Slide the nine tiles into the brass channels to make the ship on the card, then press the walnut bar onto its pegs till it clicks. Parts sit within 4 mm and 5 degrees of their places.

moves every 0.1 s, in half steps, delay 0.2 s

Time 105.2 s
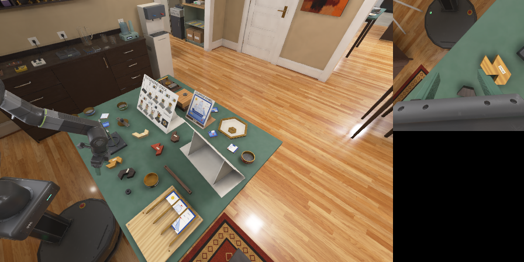C547 R362699367472594482480513597074e330568357

R433496557497432506500
R435496557495432507500
R438498560495432507500
R439498561498432507500
R438496563497432506500
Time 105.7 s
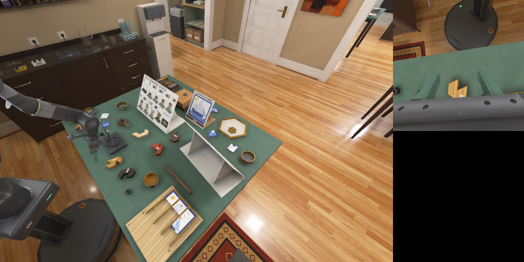C547 R345699383485592463424513564074e314568372

R438496565495432507500
R438498571495432507500
R440500574497432506500
R437500577496432504500
R436498581496430504500
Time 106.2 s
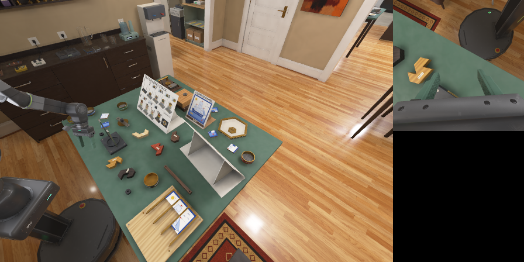C547 R327698405509590456400509498074e296570382

R436500587496430504500
R438502592496432504500
R441502601494432503500
R442504608496432501500
R446508615494434500500
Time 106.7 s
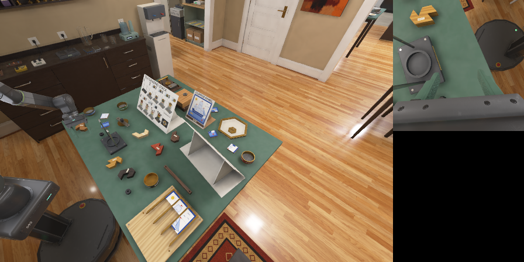C547 R312699428531588464419504442074e279577391

R453510620494436497500
R459512624494440497500
R468512627496444496500
R478514629496448493500
R485516631498450491500
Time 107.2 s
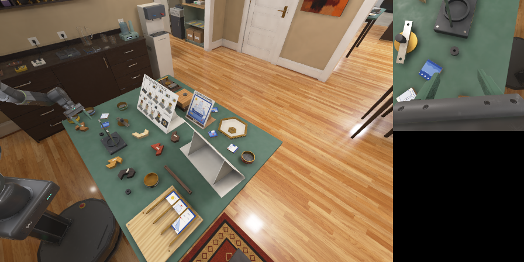C547 R299701461549585482464500407074e266591403

R495520630499456490500
R502520623499460490500
R507518602500470492500
R510512575505478493500
R508506539504488496500
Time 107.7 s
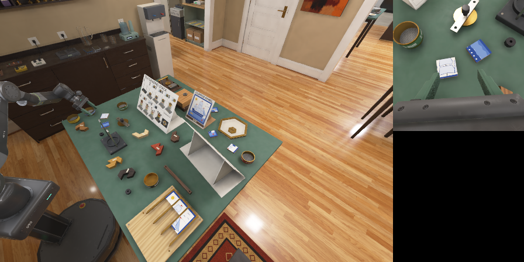C547 R297707495560580500502498400074e262614415

R507500510
hold
R504498499
hold
R506502497
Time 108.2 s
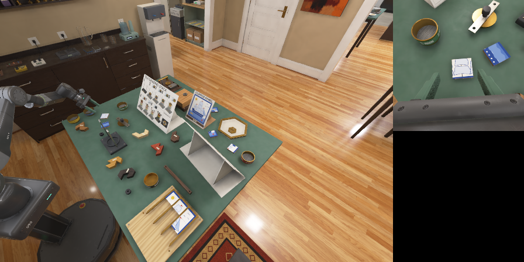C547 R298707500561579504508500400074e262618416

R524524494
R543548490
R544556489
R533552491501502501500
R520544495
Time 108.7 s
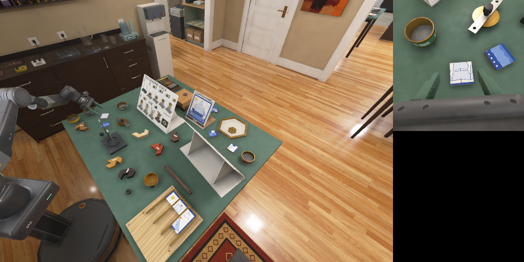C547 R305716499561579504508499400074e266622418

R514538498
R509522498
hold
hold
hold
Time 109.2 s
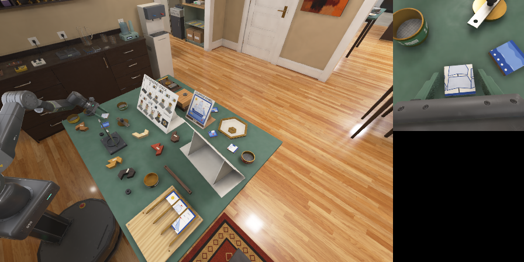C547 R308724498561579504507500400074e268627419

hold
hold
R503498494
hold
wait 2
R500500497500500500476
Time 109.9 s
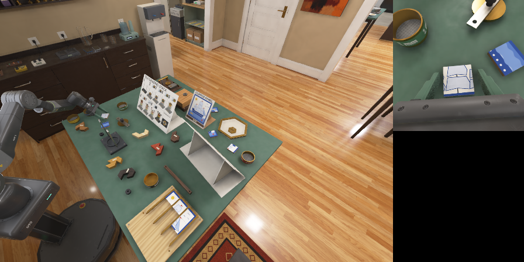C547 R308724498561579504507500400074e268626419

hold
hold
R503498497
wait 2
R501484499500500500492
R502450496503500500500
R504426480506506503500
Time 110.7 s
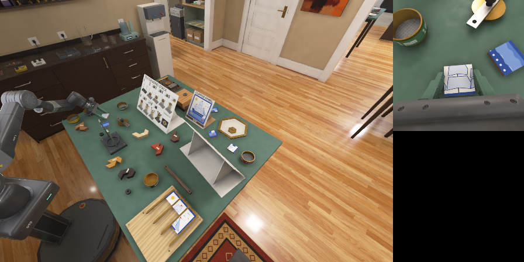C547 R308724498561579504507500400057e268626419

R508424447505518509500
R514442411504530513500
R516464382502540514500
R518480366501548516500
R518484361502552514500
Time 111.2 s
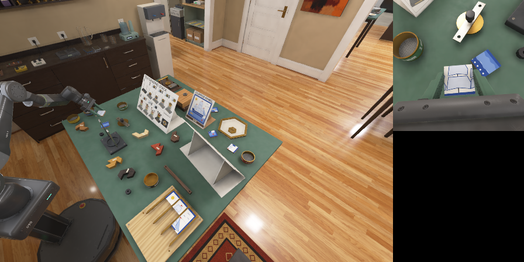C547 R309708484556583499491505401057e271602410

R518484361504554513500
R518484361504556513500
R520484362502560511500
R520486362502562509500
R521486364503564506500
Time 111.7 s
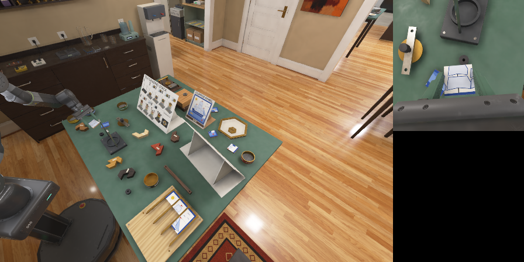C547 R314704448539590479445505417057e278582397

R527486367503568506500
R531486374501572504500
R533488382503572503500
R537490393501572501500
R541490403503572500500
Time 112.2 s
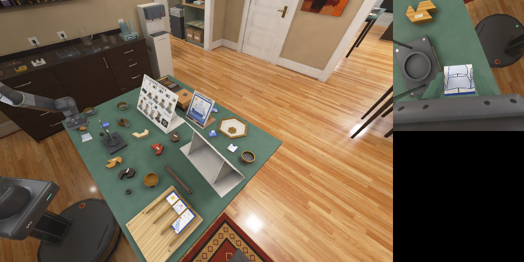C547 R320700413516592465406503465057e289570383

R545492413503572500500
R551494423504570499500
R555498433504570499500
R559498440504570499500
R562498443506570497500
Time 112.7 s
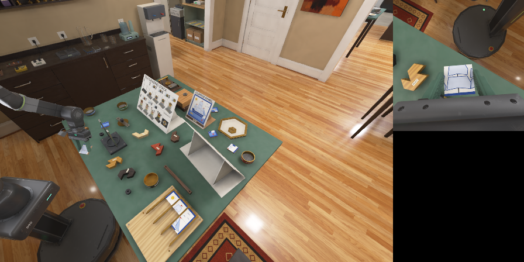C547 R332698389492594466405503531057e305565371

R559498443504570496500
R555500439503570497500
R552500436503570497500
R549498436501570499500
R547498433503568500500
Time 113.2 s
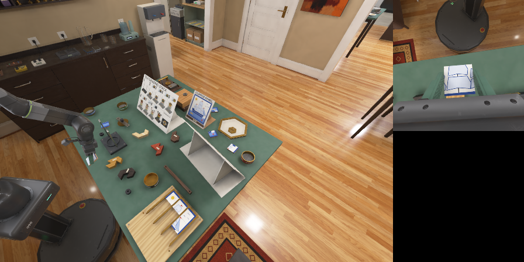C547 R349698371474595483451502587057e321563359

R544500430503568500500
R541500427501570499500
R538498427500570500500
R540498428501570501500
R545500428503570500500
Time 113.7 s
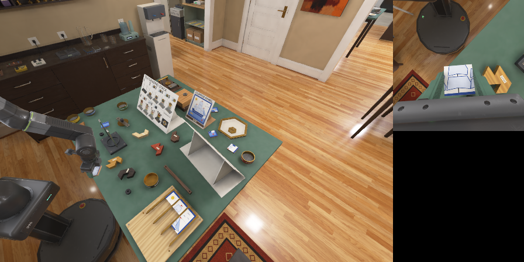C547 R360699354470595502509500600057e331563342

R552500430503570500500
R557500432503570500500
R561502433504570499500
R568504432507570499500
R574504432507570499500
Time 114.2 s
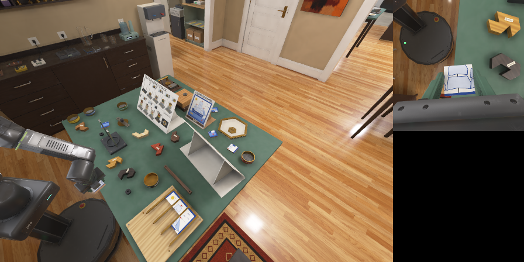C547 R374699335478595524569498573057e339564325

R581504431507568499500
R585504430509568498500
R591504427511570498500
R595504426511570498500
R602506425514568498500
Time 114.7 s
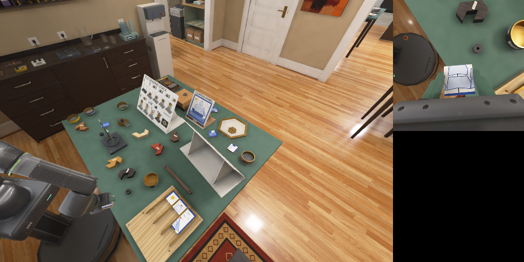C547 R395701316500592539599494515057e347569309

R606506424516568496500
R611506422519566497500
R609504424520564495500
R601504429520556495500
R580502442517544495500
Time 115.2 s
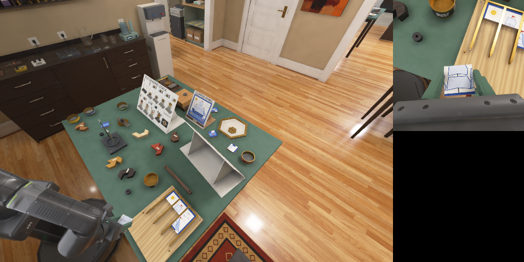C547 R424703295528585544588496452057e356580294

R555502463512530495500
R525500485504514496500
hold
R497496503500500500500
hold
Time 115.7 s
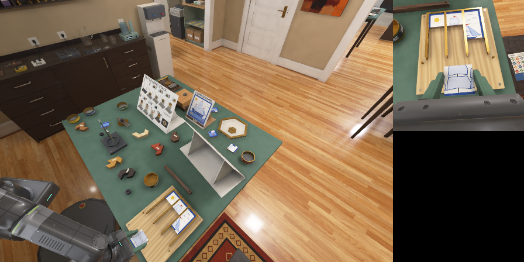C547 R440704283543579543570500429057e359586288

hold
hold
hold
R497498506
hold
R497498503
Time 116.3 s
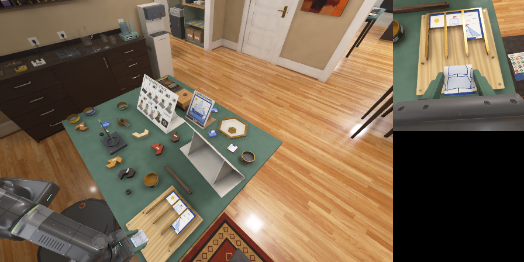C547 R439703284543579543570500429057e359586288

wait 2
R501502504
R513526518
R527552532
R528562534
R520554525
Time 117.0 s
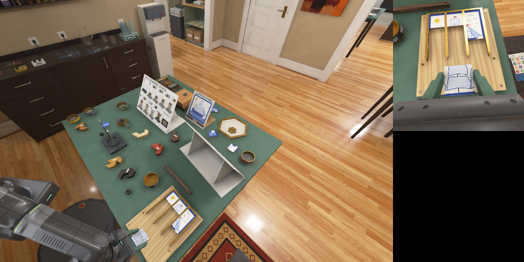C547 R442707286543579543570500429057e363590290

R511544517
R505534509500500497510
R503518503499500499509
hold
hold
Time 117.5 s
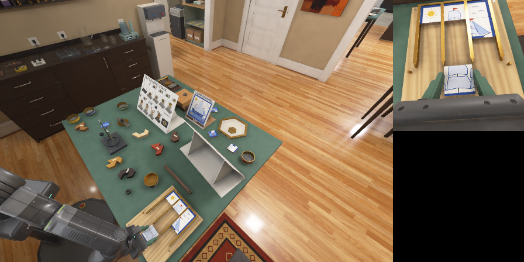C547 R446721291544579543570500429057e369599291

R494498500
R486488491
R478478479
R466478466
R460486463500500500460
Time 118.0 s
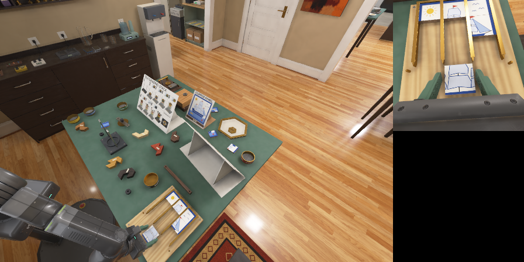C547 R445719290543579542570500429066e367596290

R471504475500500500460
R490520493500500500460
R499518501
R499504501500500500461
hold
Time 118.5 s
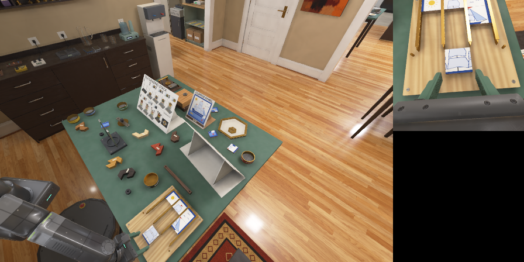C547 R439720284544579543570500429045e366596286

hold
hold
hold
R508498512
R520498522
R526500528
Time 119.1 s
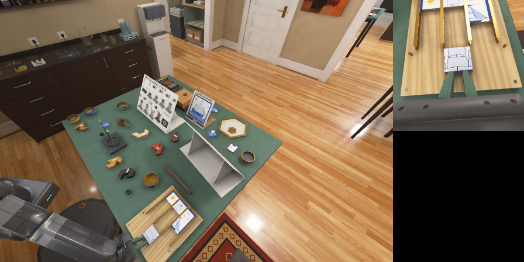C547 R439720284544579543570500429017e366596286

R527500529
R528500531
R531500537
R532500538
R534500537
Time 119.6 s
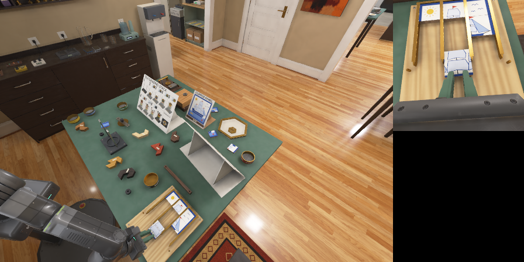C547 R448720292543579543570500429017e369599292

R535498538
R535498538
R534500537
R531500534
R526500528
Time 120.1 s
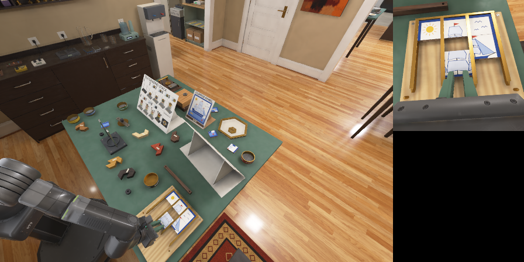C547 R457720302543579543570500429017e373602299

R518500519
R508500512
hold
hold
R490474493
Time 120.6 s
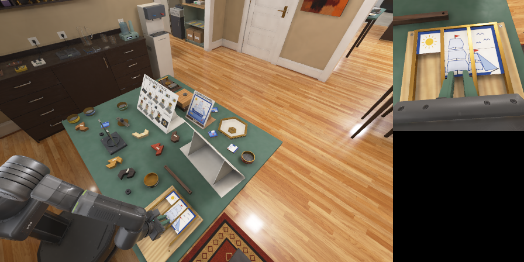C547 R462720306543579542570500429017e374604302

R478448485
R461428487503506497500
R443426500507512499540
R420444528510516502540
R399470550512520508540
R390484561514524509540
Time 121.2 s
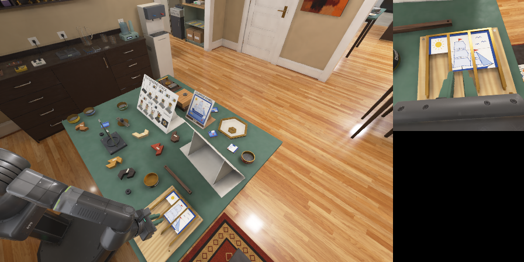C547 R452705305547578542566502425017e363587302

R389486559511526509528
R389486559508524509500
R387486560508522509500
R388488562507520510500
R390490563504518510500
